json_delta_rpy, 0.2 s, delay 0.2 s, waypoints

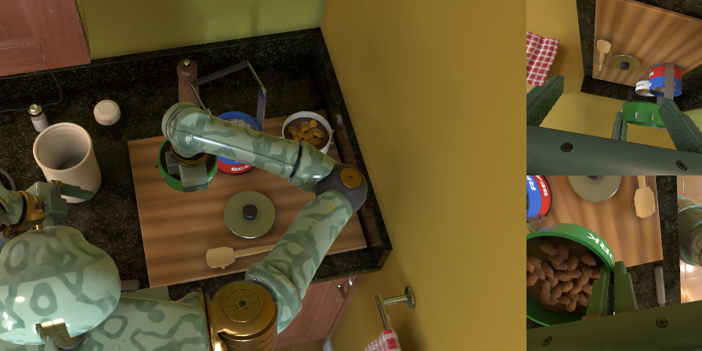R 385 -205 246, 0 1 -100, -100 -2 0, 4. L 326 0 256, 3 -71 -70, 100 4 1, 110. Base. Camera -253 -162 1489, 45 -13 -88, -18 -98 5

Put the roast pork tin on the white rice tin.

{"right": {"position": {"x": 52.0, "y": -46.8, "z": 67.5}, "rotation": {"roll": -0.9, "pitch": -0.3, "yaw": 3.0}, "grip": 0.00}, "left": {"position": {"x": 0.0, "y": 0.2, "z": -0.2}, "rotation": {"roll": 0.4, "pitch": 0.3, "yaw": 0.1}}, "base": {"forward": 0.1, "left": 0.0, "turn_left": 0.0}}
